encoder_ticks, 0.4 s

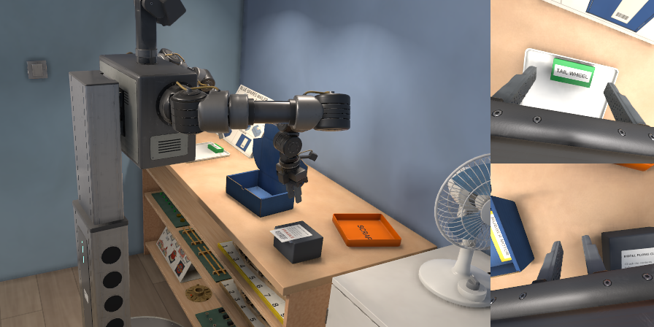R joints 95 35 -114 122 -68 -22 -7, 481 -238 932, 26 0 -97, 1 -100 0, 30. L joints 89 48 -124 51 -46 18 -77, 631 586 894, 26 0 -97, 0 -100 0, 103. Torso joints 792. Base. Camera -500 -1391 1629, 52 77 -36, 84 -54 6
3131,2449,745,3433,1280,1793,1972,30,3063,2594,638,2623,1522,2251,1175,103,792,0,0,2048

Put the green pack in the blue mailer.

3131,2450,745,3433,1280,1793,1972,30,2980,2563,649,2563,1580,2260,1181,103,793,0,0,2048
